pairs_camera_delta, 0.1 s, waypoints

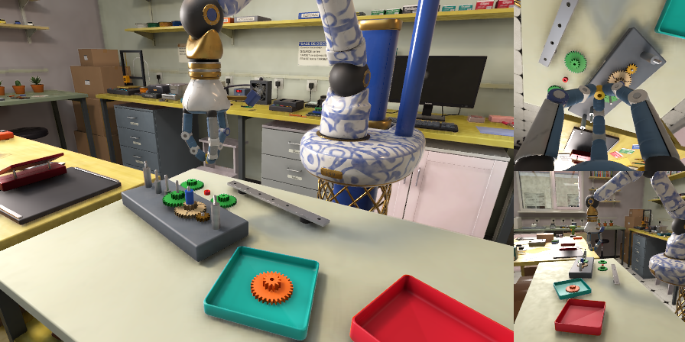R -97 -33 606, -1 93 36, -61 28 -74, 10, tips 0 -14 146, 12 7 146, -11 6 146. Camera 327, 1 -93 -36

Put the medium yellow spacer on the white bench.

position x=+42 y=+16 z=+19 rotation rx=-0.1 ry=+0.1 rz=+0.1 grip=-10 thumb thumb_x=+0 thumb_y=+7 thumb_z=-4 index index_x=-11 index_y=-6 index_z=-6 middle middle_x=+12 middle_y=-5 middle_z=-6
